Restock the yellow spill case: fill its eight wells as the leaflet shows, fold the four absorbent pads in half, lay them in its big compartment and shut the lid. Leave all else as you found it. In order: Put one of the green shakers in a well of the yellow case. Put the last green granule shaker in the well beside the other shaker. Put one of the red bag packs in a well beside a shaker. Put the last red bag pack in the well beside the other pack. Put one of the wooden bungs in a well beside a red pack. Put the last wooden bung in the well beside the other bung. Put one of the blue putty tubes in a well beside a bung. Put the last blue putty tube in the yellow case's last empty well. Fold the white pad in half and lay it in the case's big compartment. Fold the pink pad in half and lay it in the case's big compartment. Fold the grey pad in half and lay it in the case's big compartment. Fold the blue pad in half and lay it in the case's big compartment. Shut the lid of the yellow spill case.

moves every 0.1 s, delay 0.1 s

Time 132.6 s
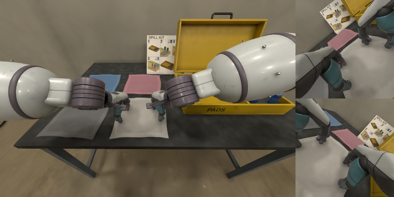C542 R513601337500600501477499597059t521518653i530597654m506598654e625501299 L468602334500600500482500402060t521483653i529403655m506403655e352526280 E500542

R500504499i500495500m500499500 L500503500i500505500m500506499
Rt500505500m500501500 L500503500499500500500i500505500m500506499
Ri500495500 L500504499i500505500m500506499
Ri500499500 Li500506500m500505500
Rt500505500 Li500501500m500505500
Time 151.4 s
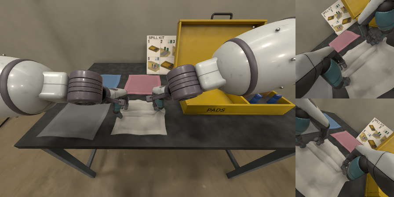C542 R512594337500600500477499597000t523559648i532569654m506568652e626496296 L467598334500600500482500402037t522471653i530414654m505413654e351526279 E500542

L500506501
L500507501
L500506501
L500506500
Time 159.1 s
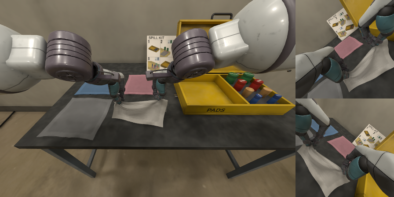C542 R512574337500600501477499597000t523559648i532569654m506568652e628486289 L468576334501600500482500402000t523454654i531434656m506434651e350516276 E500542

R500475501 L500475500
R500476501 L500476500
R500478500e502493492 L500477500e502487497
R500482500 L500482500
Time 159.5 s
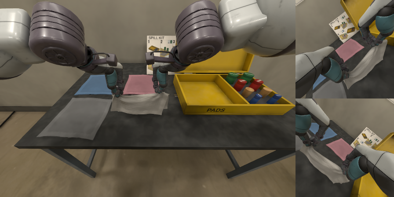C542 R512563337500600501477499597000t523559648i532569654m506568652e629481285 L468566334501600499482500402000t523454654i531434656m506434651e351512275 E500542

R501488500 L500488500
R500494500 L500495500
hold
L500500500
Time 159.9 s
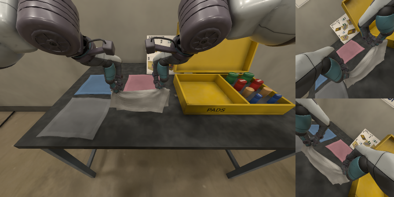C542 R512559337500600501476499597000t523559648i532569654m506568652e629479283 L468561334501600499482500402000t523453654i531434656m506434651e351509274 E500542

hold
hold
hold
hold
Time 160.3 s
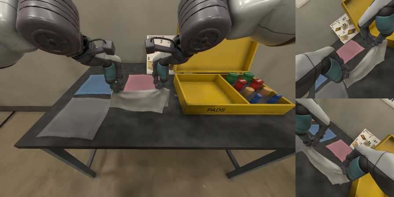C542 R512559337500600501477499597000t523559648i532569654m506568652e629479283 L468561334501600499482500402000t523453654i531434656m506434651e351509274 E500542

hold
hold
hold
hold
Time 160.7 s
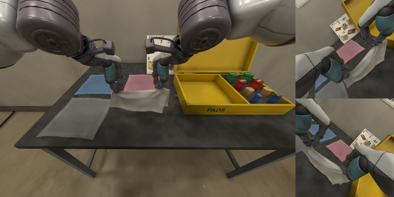C542 R512559337500600500477499597000t523559648i532569654m506568652e629479283 L468561334501600499482499402000t523453654i531434656m506434651e351509274 E500542

hold
hold
hold
hold
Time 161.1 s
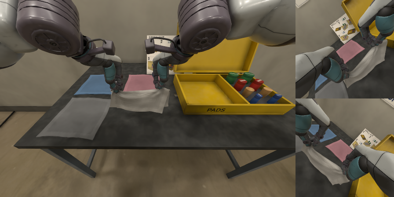C542 R512559337500600500477499597000t523559648i532569654m506568652e629479283 L468561334501600499482499402000t523453654i531434656m506434651e351509274 E500542

hold
hold
hold
hold
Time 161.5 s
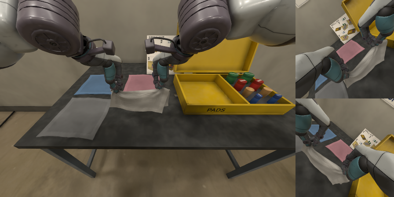C542 R512559337500600500477499597000t523559648i532569654m506568652e629479283 L468561334501600499482499402000t523453654i531434656m506434651e351509274 E500542

hold
hold
hold
hold
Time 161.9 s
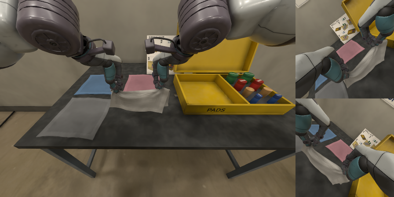C542 R512559337500600500477499597000t523559648i532569654m506568652e629479283 L468561334501600499482499402000t523453654i531434656m506434651e351509274 E500542

hold
R503500498 L503500498
R507500495 L506500496
R513500491 L513501491
R518501487 L518501487
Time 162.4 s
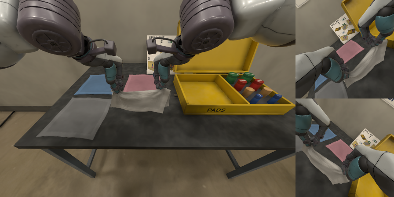C542 R514559336500600501477499597000t523559648i532569654m506568652e631479281 L469561333501600499482499402000t523453654i531434656m506434651e352508275 E500542

R523501484 L524501484
R527500481 L527501482e521487520
R529500481e530517473 L529501481e523484522
R530501483 L530500483e527486523
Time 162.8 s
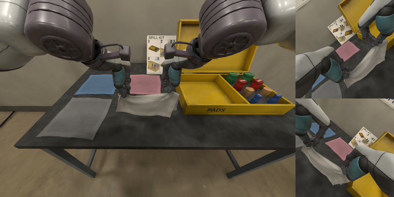C542 R523559330500600501477499597000t523559648i532569654m506568652e640482273 L478562327501600499482500402000t523453654i531434656m506434651e358505282 E500542

R532502487 L532501487e529487525
R534500492 L534501491e534487527
R536500495 L537500495e538487528
R538500498 L539500498e541486527
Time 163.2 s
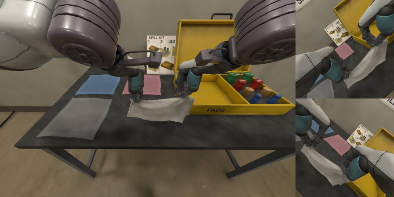C542 R536560324500600501477499597000t523559648i532569654m506568652e652491261 L491562321501600499482500402000t523453654i531434656m506434651e370499292 E500542

R539501500 L539500500
R539500500 L539500500
R539500500 L539500500
R539500500 L539500500e543492520
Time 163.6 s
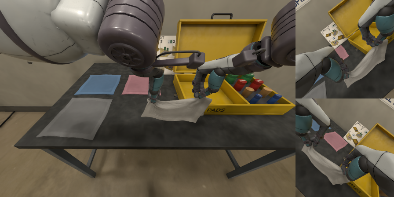C542 R552560324500600501477499597000t523559648i532569654m506568652e663504246 L507562321500600499482499402000t523453654i531434656m506434651e387495303 E500542

R539500501 L539500500e543491517
R539499501 L539500500e543492515
R539500500 L539500500e542494514
R539500500 L539501500e542496513
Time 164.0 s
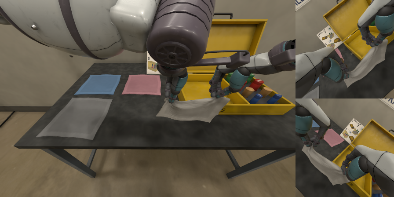C542 R568559324500600501477499597000t523559648i532569654m506568652e670518232 L524562321500600499482499402000t523454654i531434656m506434651e405491311 E500542

R539500500 L539501500e540496511
R539500500 L539500500
R539500500 L539500500
R539500501 L539500500
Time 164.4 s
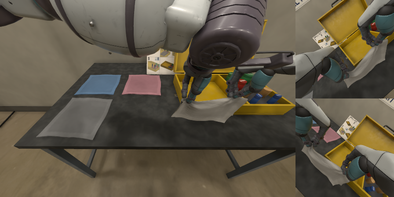C542 R585560324500600501477499597000t523559648i532569654m506568652e673532220 L540562321500600499482499402000t523454654i531434656m506434651e422490316 E500542

R539500501 L539500500e540499505
R538500501 L539500500e539498503
R534500500 L535500499e535497501
R529500500 L529500499
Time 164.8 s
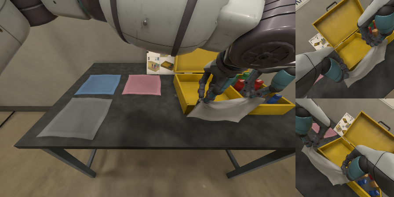C542 R601560324500600500477499597000t523559648i532569654m506568652e673543212 L557562322500600499482499402000t523454654i531434656m506434651e440489319 E500542

R521499500 L520499500
R512500500 L512500501
R505500500 L505500501
L501500500
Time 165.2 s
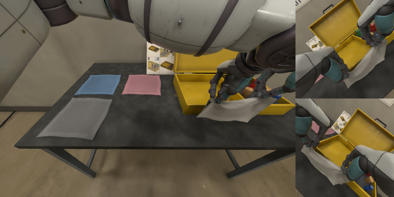C542 R611560324500600501477499597000t523559648i532569654m506568652e673548208 L566562322500600499482499402000t523454654i531434656m506434651e449489319 E500542

hold
hold
E492500
E469500
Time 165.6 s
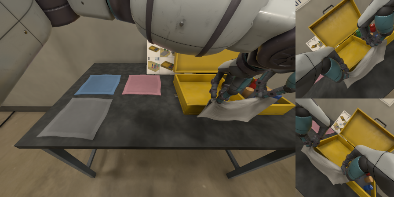C542 R611560324500600501477500597000t523559648i532569654m506568652e673548208 L567562322500600500482500402000t523454654i531434656m506434651e449490319 E500542

E440500
E420500
E421500
E444500
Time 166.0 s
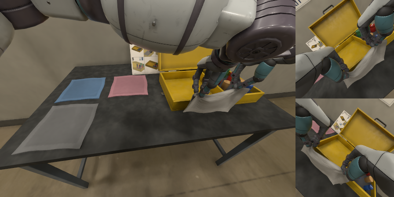C542 R592560343500600501459500591000t523559648i532569654m506568652e674548241 L548562332501600500501500400000t523454654i531434656m506434651e433490308 E489542

hold
hold
hold
hold
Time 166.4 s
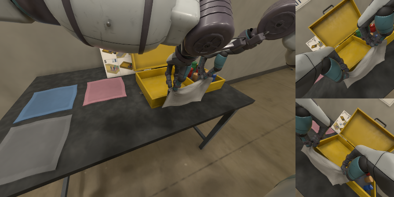C542 R568560359500600501443500582000t523559648i532569654m506568652e668548273 L527562340501600500520500402000t523454654i531434656m506434651e419490294 E478542

hold
hold
hold
hold
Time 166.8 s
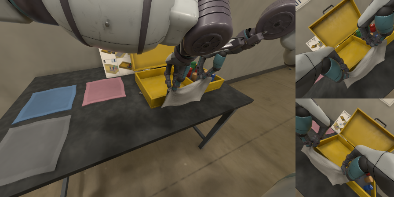C542 R568560359500600501442500582000t523559648i532569654m506568652e668548274 L527562340501600500520500402000t523454654i531434656m506434651e419490294 E478542

hold
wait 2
R499501503 L499501503
R498502506 L498503506
R495505512 L495505512
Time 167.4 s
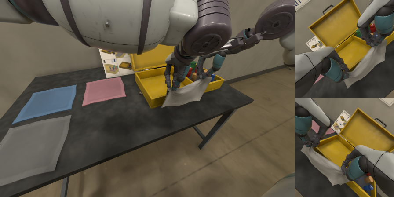C542 R567560360500600501442499582000t523559648i532569654m506568652e668548274 L527563341501600500520500402000t523454654i531434656m506434651e419490294 E478542

R493507517 L493507517
R492508520 L491508520e496506501
R492509521 L491509521e496506501
R492510520 L492510520e496509502
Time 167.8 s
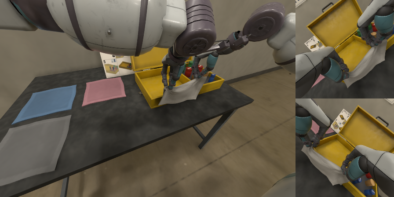C542 R564563367500600500442500582000t523559648i532569654m506568652e667543278 L524566347500600499520499402000t523454654i531434656m506434651e418493294 E478542

R492512520 L492512519e495510502
R492514519 L492513519
R492514518 L492514519
R493515518 L493515518
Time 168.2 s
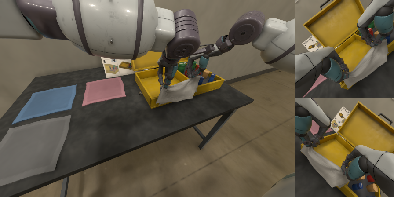C542 R561568375500600500442500582000t523559648i532569654m506568652e665536283 L520570355500600499520499402000t523454654i531434656m506434651e416496295 E478542

R493515518 L493515518
R493515518 L492515519e498508502
R493514518 L492514519
R493513518 L492512518
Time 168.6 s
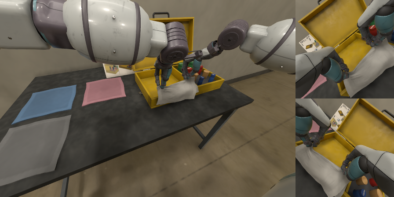C542 R558574382500600500442500581000t523559648i532569654m506568652e662531288 L517577363500600499520499402000t523454654i531434656m506434651e415501296 E478542

R493511519 L492512518
R492510519e491490514 L492511519
R492510519e490492515 L492510519
R493510519 L492510519
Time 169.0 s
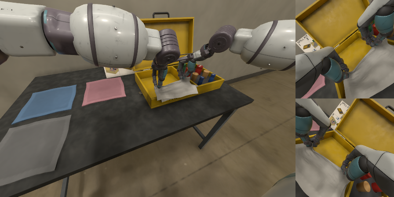C542 R554579390500600500442500581000t523559648i532569654m506568652e658525294 L514582371501600499520499402000t523454654i531434656m506434651e415505298 E478542

R492510518 L493509519
R493510518 L492510518e501506502
R492510519 L492510518
R493510519 L492509519
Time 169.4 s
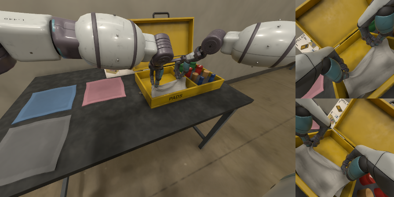C542 R551583398500600500442500581000t523559648i532569654m506568652e653521301 L511586379500600499520499402000t523454654i531434656m506434651e415509299 E478542

R493510518 L493510518
R493509518 L493509518
R493509517 L493509517
R493508517 L493509517e502506502
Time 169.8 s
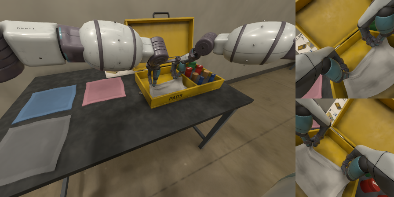C542 R548587406500600500442500581000t523559648i532569654m506568652e648517307 L508590387501600499520499402000t523454654i531434656m506434651e415513300 E478542

R493509517 L492508517e503504502
R494508517 L492508518
R493508517 L493508517
R493509516 L493509516
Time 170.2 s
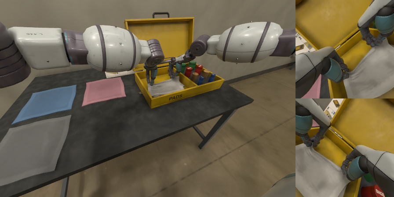C542 R545591413500600500442500581000t523559648i532569654m506568652e642515313 L504593394500600499520499402000t523454654i531434656m506434651e417515301 E478542

R493507517 L493507517
R494506516 L493506516
R494505515 L494505515e504504502
R494505515 L495505514e506503503
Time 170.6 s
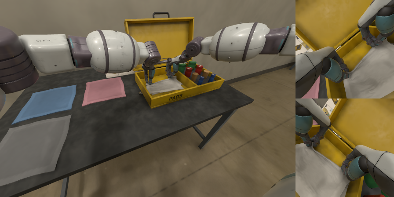C542 R542594420500600500442500581000t523559648i532569654m506568652e636513318 L502596401501600499520499402000t523454654i531434656m506434651e418519302 E478542

R494504514 L495504514
R495503513 L494504513
R495503512 L494503512
R496503509 L496502509
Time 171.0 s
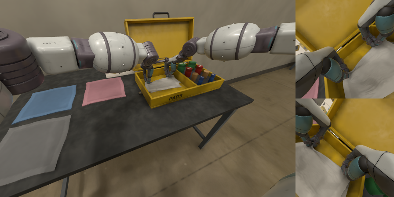C542 R540595425500600500442500581000t523559648i532569654m506568652e631513322 L499598406501600499520499402000t523454654i531434656m506434651e420521303 E478542

R498501506 L498502506
R499501503 L499501503
hold
hold
L500501500
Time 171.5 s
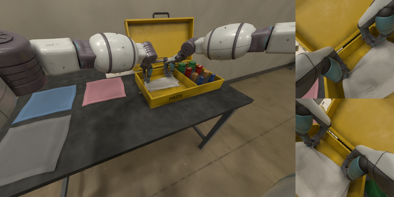C542 R539596428500600500442500581000t523559648i532569654m506568652e628513324 L498598408501600500520500402000t523454654i531434656m506434651e420522303 E478542

R501500501
R501499500t501510496i498487495m500498499
R500498500t500491502i498500499m500506501
R500498500t499478505i499510501m500512503
Rt499476505i500512501m500513503
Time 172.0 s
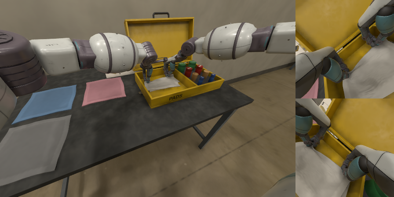C542 R539595428500600501442500581000t522556649i531570654m506570652e628513324 L498598408501600500520500402000t523454654i531434656m506434651e420522303 E478542

Rt499483503i499510501
Rm500507501
Rt500499500m500506500
Rm500506500
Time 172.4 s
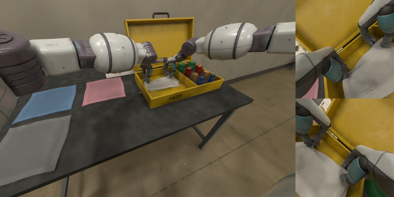C542 R539595427500600501442499582023t521535653i530580654m506578654e629513324 L498598409501600500520500402000t523454654i531434656m506434651e420523303 E478542

R498499502m499507501
R498497502
R498492502m499507501
R499489502m500505501
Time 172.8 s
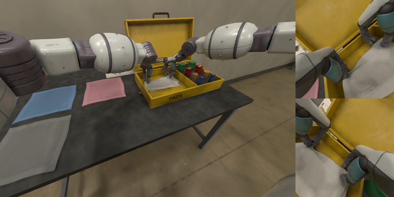C542 R539594428500600501442499582025t521535653i530581654m506582654e629513324 L498598409501600500520500402000t523454654i531434656m506434651e420523303 E478542

R499486501
R500487499
R502491493m500497500
R504495487m500496499
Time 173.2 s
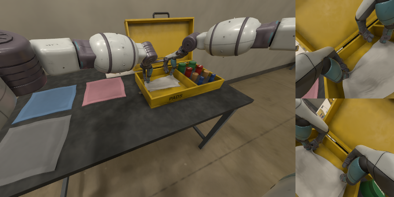C542 R539589427500600501442499581027t521535653i530581654m506585655e629511323 L498598408501600500520500402000t523454654i531434656m506434651e420522303 E478542

R506498482m500496499
R507500480
R507502479500500501500e518508486
R506503480e517510487
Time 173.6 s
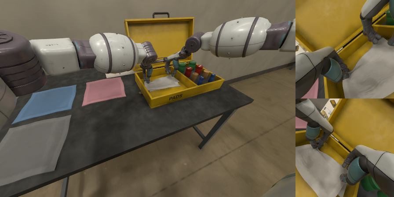C542 R541588420500600501442499581025t521535653i530581654m506581654e634511319 L498598408501600500520500402000t523454654i531434656m506434651e420523303 E478542

R505506484
R502508491
R500512496
R500514499
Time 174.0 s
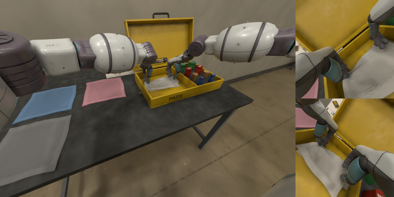C542 R543591414499600501442498581025t521535653i530581654m506581654e640515315 L498599409501600500520500402000t523454654i531434656m506434651e420523303 E478542

R501512500
R501508500
hold
hold
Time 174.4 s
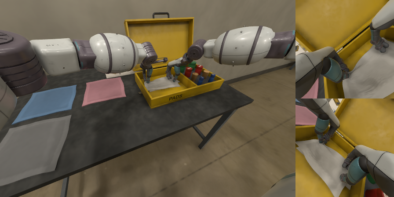C542 R543595414499600501442499581025t521535653i530581654m506581654e640516315 L498599408501600500520500402000t523454654i531434656m506434651e420523303 E478542

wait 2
R500501501
R500502501
R500502500
R500502500
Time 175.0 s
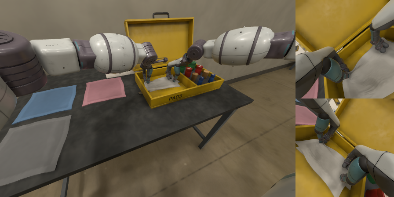C542 R543596414499600501442499581025t521535653i530581654m506581654e639516315 L498599409501600500520500402000t523454654i531434656m506434651e420523303 E478542

hold
R500502500
hold
R500502500
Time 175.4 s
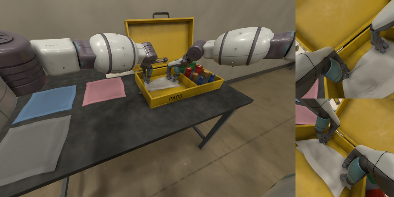C542 R543596414499600501442499581025t521535653i530581654m506581654e639516315 L498599409501600500520500402000t523454654i531434656m506434651e420523303 E478542

R500502500
hold
R500502500
hold
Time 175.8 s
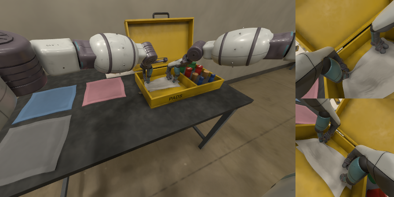C542 R543597414499600501442499581025t521536653i530581654m506581654e639516315 L498599409501600500520500402000t523454654i531434656m506434651e420523303 E478542

hold
hold
R499501501m500499500
R499501503
R499501505t500499500
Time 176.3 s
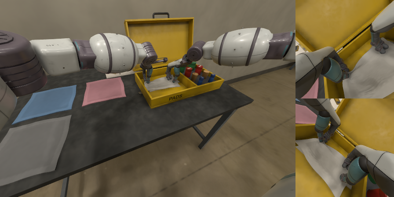C542 R543597414499600501442499581024t521536653i530580654m506581654e639516316 L498599409501600500520500402000t523454654i531434656m506434651e420523303 E478542

R499501506m500500501
R498501506i501500501
R498501506
R499501506m500501500
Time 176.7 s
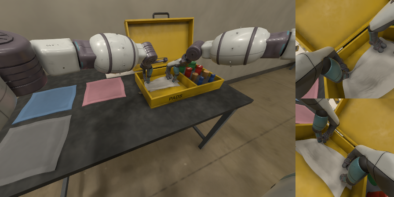C542 R542597417499600501442499581025t521535653i530580655m506580655e638515317 L498599409501600500520500402000t523454654i531434656m506434651e420523303 E478542

R499501505i500501500
R499501505t500501499
R499501506
R499501505i500502500
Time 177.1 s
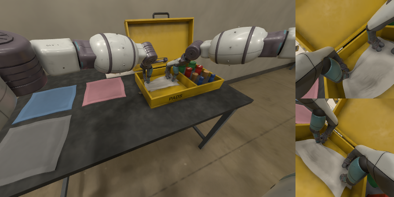C542 R542597419499600501442499581025t521535653i530580655m506580654e636515318 L498599409501600500520500402000t523454654i531434656m506434651e420523303 E478542

Rm500501500
hold
Rt500500501
Rt500499501i499500500
Rt501503500i500497499m500499500
Rt501507498i500494498m500497499
Rt501505499i500495499
